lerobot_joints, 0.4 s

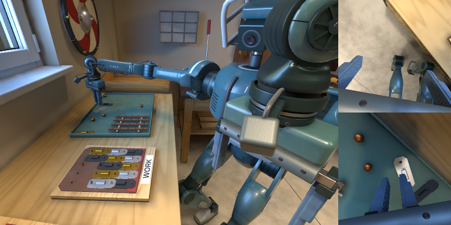R joints 82 73 -67 60 -99 102 -35, 435 -613 80, 0 1 -100, 35 -94 -1, 19. L joints 143 47 -120 99 -55 97 -135, 415 243 250, 0 0 -100, 0 -100 0, 110. Torso joints 242. Base. Camera 613 307 455, -52 -72 -46, -82 58 2
{"right_j1.pos": 81.7, "right_j2.pos": 73.5, "right_j3.pos": -67.0, "right_j4.pos": 60.2, "right_j5.pos": -99.2, "right_j6.pos": 102.0, "right_j7.pos": -35.3, "right_grip.pos": 17, "left_j1.pos": 143.0, "left_j2.pos": 46.5, "left_j3.pos": -119.7, "left_j4.pos": 99.0, "left_j5.pos": -54.6, "left_j6.pos": 96.6, "left_j7.pos": -134.8, "left_grip.pos": 100, "t1.pos": 242.3, "forward.pos": 0.0, "left.pos": 0.0, "turn_left.pos": 0.0}

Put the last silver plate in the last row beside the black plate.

{"right_j1.pos": 78.1, "right_j2.pos": 74.1, "right_j3.pos": -67.9, "right_j4.pos": 55.2, "right_j5.pos": -98.6, "right_j6.pos": 96.9, "right_j7.pos": -47.3, "right_grip.pos": 17, "left_j1.pos": 143.0, "left_j2.pos": 46.5, "left_j3.pos": -119.7, "left_j4.pos": 99.0, "left_j5.pos": -54.6, "left_j6.pos": 96.7, "left_j7.pos": -134.8, "left_grip.pos": 100, "t1.pos": 242.3, "forward.pos": -0.1, "left.pos": -0.1, "turn_left.pos": 0.0}
